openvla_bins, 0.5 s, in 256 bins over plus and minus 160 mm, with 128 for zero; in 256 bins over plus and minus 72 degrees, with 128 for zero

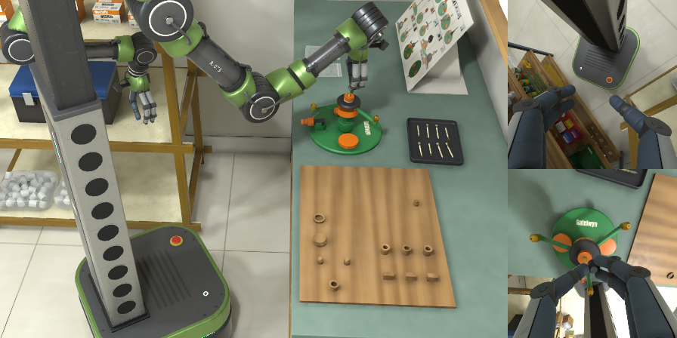R 281 -243 1814, 2 77 64, 19 63 -76, 7, tips 0 -13 145, 12 11 146, -12 10 146. L -350 -165 2045, 10 93 35, -63 -21 75, 49, tips 0 34 146, 12 -32 146, -12 -33 147. Base. Camera 2118, -1 -72 -69

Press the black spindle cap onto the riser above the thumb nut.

128 130 132 128 128 128 0 128 128 128 128 128 128 128 128 128 128 128 128 128 128 128 101 128 128 128 128 128 128 128 128 128 128 128 128
